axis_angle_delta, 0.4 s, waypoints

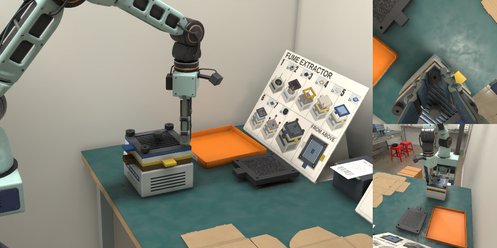R 542 -3 159, 0 0 -100, -49 -87 0, 25. Base. Camera -48 -1366 806, 37 85 -38, 92 -39 1

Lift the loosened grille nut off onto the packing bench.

position: 0.0 0.0 0.4; rotation: 0.00 0.00 1.00 5.5; gripper: 1.7
base: 0.0 0.0 0.0
